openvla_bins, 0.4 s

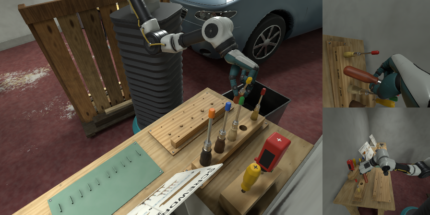R 266 -49 623, -7 98 18, 96 11 -24, 5, tips 16 33 124, 15 60 125, 6 45 62, -10 43 56, -22 42 51. Base. Camera 598, -9 -73 -68

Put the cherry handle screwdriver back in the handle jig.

134 134 128 96 99 106 0 128 128 128 128 128 128 128 128 128 128 128 128 128 128 128 128 128 128
